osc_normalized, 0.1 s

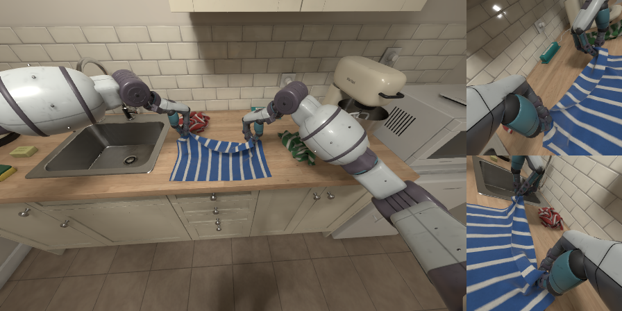R 726 -135 1008, 0 1 -100, 76 65 0, 0, tips 22 49 153, 30 67 155, 6 64 153. L 762 159 1044, 2 -1 -100, -77 64 -2, 0, tips 20 -50 153, 30 -60 154, 5 -63 154. Base. Head -5 45. Camera 197 -7 1447, 70 -6 -71, -9 -100 0

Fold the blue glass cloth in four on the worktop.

[-0.032, -0.003, -0.007, 0.027, -0.030, 0.000, 1.00, 0.000, 0.000, 0.000, 0.000, 0.000, 0.000, 0.000, 0.000, 0.000, -0.052, 0.001, -0.006, -0.029, -0.018, 0.007, 1.00, 0.000, 0.000, 0.000, 0.000, 0.000, 0.000, 0.000, 0.000, 0.000, 0.000, 0.000, 0.000, 0.000, 0.000]
